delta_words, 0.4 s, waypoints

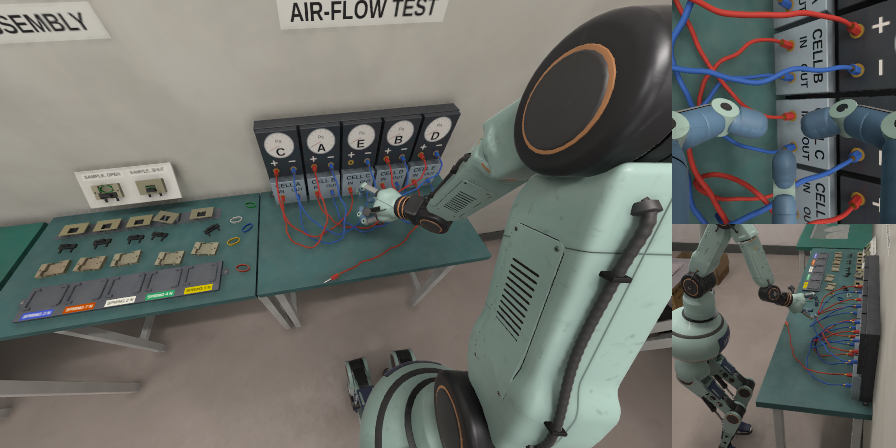R 82 524 468, -58 54 61, 34 -52 78, 27, tips 0 -21 133, 18 11 132, -19 11 132. Base. Head -10 54. Camera 693, 0 81 59, 100 0 0

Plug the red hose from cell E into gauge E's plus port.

R left 22 down 28 near 73 tipnear 3 ccw 24 tipright 9 open 1i500500500m500500500 B500500500 E499499
